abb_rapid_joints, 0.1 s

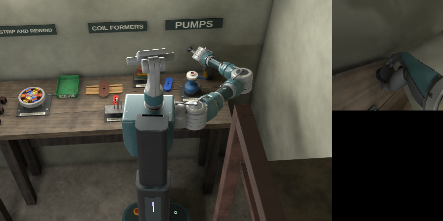R joints 83 44 -96 81 48 -77 91, 663 -284 34, -1 -1 -100, 70 -71 0, 56, tips 15 11 124, 24 82 125, 7 82 125, -10 40 66, -21 39 60. Torso joints 651. Base. Camera -1061 -72 1545, 69 1 -73, 3 -100 1
MoveAbsJ [83.0,44.4,-96.3,80.9,48.5,-76.5,91.0], vmax, fine, tool0;
g_MoveTo 55.9;
Set_thumb [14.9,11.3,124.1];
Set_index [23.6,82.2,125.2];
Set_middle [6.6,82.2,125.2];
Set_ring [-9.9,40.0,65.8];
Set_little [-21.0,39.1,59.5];
Set_torso [651.3];
Set_base [0.0,0.0,0.0];

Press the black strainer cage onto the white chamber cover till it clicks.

MoveAbsJ [82.8,44.3,-96.3,80.8,48.3,-76.4,91.1], vmax, fine, tool0;
g_MoveTo 52.1;
Set_thumb [14.9,15.3,124.1];
Set_index [23.6,79.2,125.2];
Set_middle [6.6,79.2,125.2];
Set_ring [-9.9,39.8,65.6];
Set_little [-21.6,39.1,59.6];
